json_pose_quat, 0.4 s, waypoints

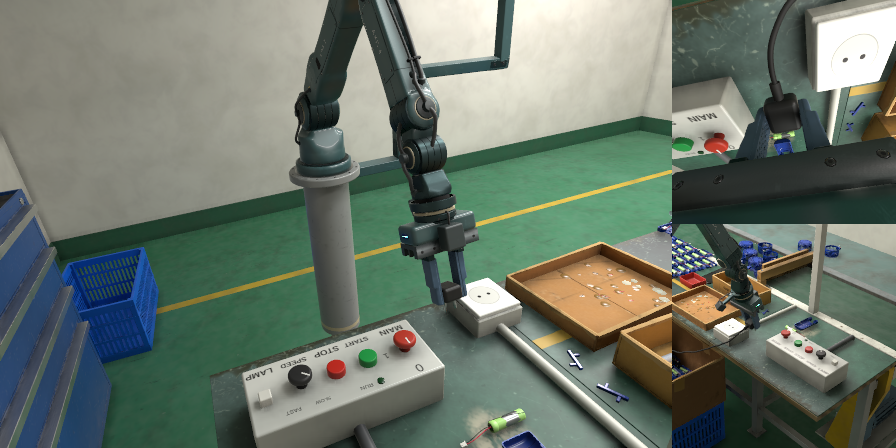R 491 33 94, 32 2 -95, -4 100 0, 33. Camera 941 -285 490, -86 27 -44, 35 93 -9
{"arm": {"position": [0.491, 0.033, 0.094], "rotation": [0.161, -0.022, 0.987, 0.005], "gripper": 0.033}}

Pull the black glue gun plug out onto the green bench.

{"arm": {"position": [0.498, 0.023, 0.067], "rotation": [0.271, -0.021, 0.962, 0.002], "gripper": 0.000}}
